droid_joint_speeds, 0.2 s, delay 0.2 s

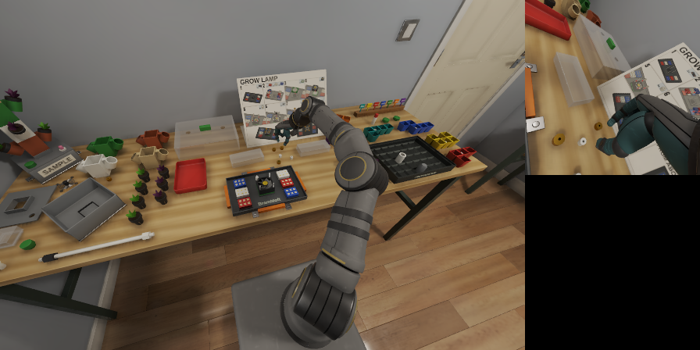R joints 47 56 56 59 -21 54 -41, 630 -116 89, 0 0 -100, 86 51 0, 14, tips 13 21 105, 13 58 106, 5 37 62. Torso joints 453. Base. Camera 16 137 603, 65 -18 -74, -26 -96 0

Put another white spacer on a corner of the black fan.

[0.00, 0.14, -0.08, 0.11, -0.03, -0.22, -0.06, 0.82, 0.000, 0.000, 0.000, 0.000, 0.000, 0.000, 0.000, 0.000, 0.000, 0.000, 0.000, 0.000, 0.00]
